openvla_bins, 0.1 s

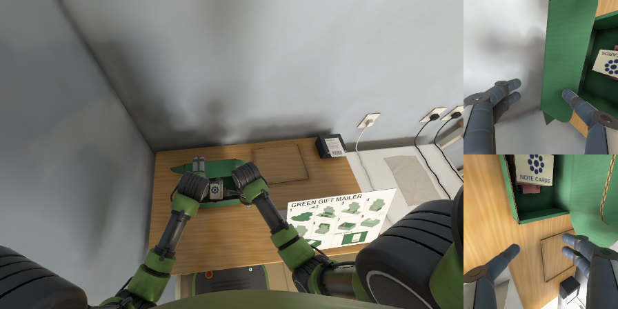R 62 150 912, 3 5 100, -12 -99 6, 66, tips 0 -42 145, 12 41 147, -12 41 147. L -123 54 856, -6 -46 89, 4 89 46, 66, tips 0 43 146, 12 -39 147, -12 -40 147. Base. Camera 1023, 0 -51 -86

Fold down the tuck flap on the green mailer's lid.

129 125 127 131 124 115 133 128 128 128 128 128 128 128 128 128 121 134 124 124 129 139 153 128 128 128 128 128 128 128 128 128 128 128 128
